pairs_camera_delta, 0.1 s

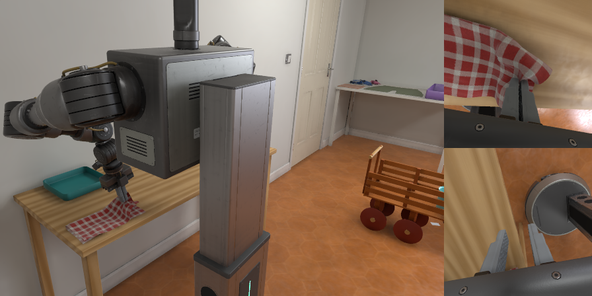R -100 48 1342, -6 95 31, 78 24 -57, 30. L -374 189 1226, 11 86 50, 62 -45 64, 2. Base. Camera 692, 3 -93 -36

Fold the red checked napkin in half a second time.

R: position x=+0 y=+0 z=+0 | L: position x=+7 y=+7 z=+11 rotation rx=-2.4 ry=-0.8 rz=+2.0 grip=-2 | base forward=+0 left=+0 turn_left=+0.0
